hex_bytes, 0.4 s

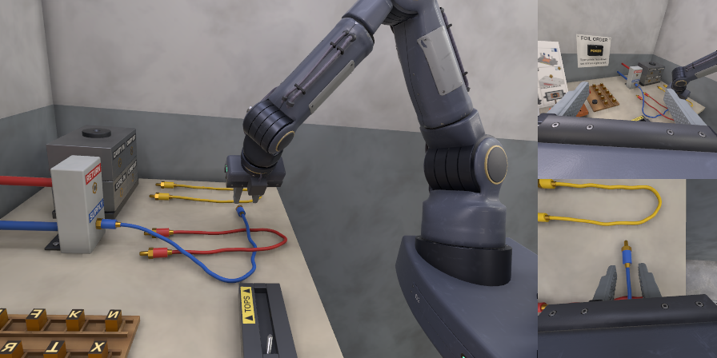R -23 284 679, -15 81 56, 96 -1 27, 31. L 175 24 176, -87 7 49, 48 -9 87, 110. Base. Camera 348, 3 33 94, 100 -10 0

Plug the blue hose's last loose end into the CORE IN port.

7FB8028F280D7EF80CB73800800800800800800000800800800
